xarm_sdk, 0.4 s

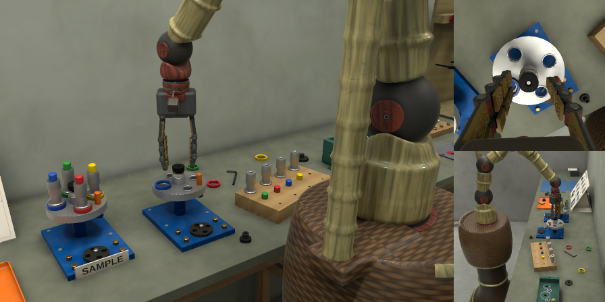R 524 164 166, -1 0 -100, -52 -85 1, 53. Base. Camera -416 675 618, 76 -53 -37, -57 -82 1
arm.set_servo_cartesian([524.3, 164.0, 166.2, 179.7, 0.2, -31.6])
arm.set_gripper_position(339)
base.move(0.0, 0.0, 0.0)

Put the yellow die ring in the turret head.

arm.set_servo_cartesian([545.3, 117.4, 197.1, 179.8, 0.0, -34.7])
base.move(-0.2, 0.1, 0.0)
